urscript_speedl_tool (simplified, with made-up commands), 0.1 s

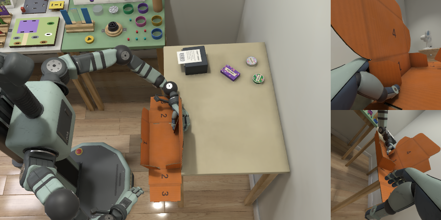R -204 1294 283, 12 98 18, 52 -21 83, 75, tips 13 -4 105, 17 83 105, 3 84 105, -10 84 102. L -16 1338 609, -18 53 -83, -73 49 47, 27, tips 18 -22 103, 17 -62 105, 4 -62 105, -10 -56 102. Base. Camera 2155, -5 88 47, 100 5 0

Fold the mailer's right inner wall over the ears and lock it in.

right: speedl(in_tool([-0.006, -0.090, 0.186, -0.16, -0.17, 0.60]), a=5)
right: rq_move(19)
right: set_thumb([0.000, 0.000, 0.000])
right: set_index([0.000, 0.000, 0.000])
right: set_middle([0.000, 0.000, 0.000])
right: set_ring([0.000, 0.000, 0.000])
left: speedl(in_tool([0.003, -0.002, 0.003, 0.00, 0.00, 0.00]), a=5)
left: rq_move(146)
left: set_thumb([0.000, 0.000, 0.000])
left: set_index([0.000, 0.000, 0.000])
left: set_middle([0.000, 0.000, 0.000])
left: set_ring([0.000, 0.000, 0.000])
set_base([0.000, 0.000, 0.00])
